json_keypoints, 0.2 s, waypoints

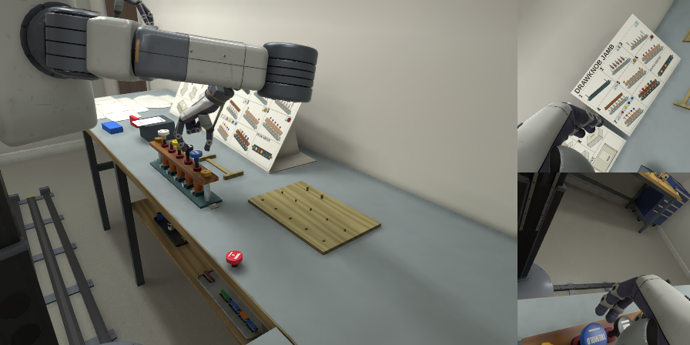R 378 -98 153, -2 -1 -100, -60 80 0, 45, tips 15 17 124, 24 76 125, 6 77 125, -10 41 62, -22 40 57. L 511 377 432, 0 0 -100, -77 64 0, 96, tips 15 12 123, 21 -106 124, 4 -106 125, -13 -107 122, -28 -104 102. Base. Camera -201 -862 509, 67 61 -42, 68 -74 -1
{"right": {"points": [379.4, -97.5, 273.2, 397.0, -124.2, 153.1, 358.1, -72.5, 153.3], "thumb": [15.0, 16.7, 123.9], "index": [23.9, 76.4, 125.4], "middle": [6.0, 76.6, 124.8], "ring": [-10.1, 40.9, 62.2], "little": [-22.0, 39.6, 57.4]}, "left": {"points": [511.3, 377.2, 552.0, 466.7, 414.6, 432.1, 555.6, 340.1, 431.9], "thumb": [15.1, 12.0, 123.1], "index": [21.1, -105.7, 124.2], "middle": [4.0, -106.2, 125.3], "ring": [-12.5, -106.9, 121.6], "little": [-28.1, -104.4, 102.2]}, "base": [0.0, 0.0, 0.000]}

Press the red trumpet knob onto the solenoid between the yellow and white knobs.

{"right": {"points": [359.3, -137.8, 283.2, 375.0, -165.3, 163.1, 339.7, -111.7, 163.3], "thumb": [14.8, 16.8, 123.9], "index": [23.3, 76.6, 124.7], "middle": [6.0, 76.4, 124.8], "ring": [-10.1, 40.8, 63.5], "little": [-22.0, 40.1, 57.5]}, "left": {"points": [510.9, 376.8, 552.1, 466.4, 414.3, 432.2, 555.2, 339.7, 432.0]}}
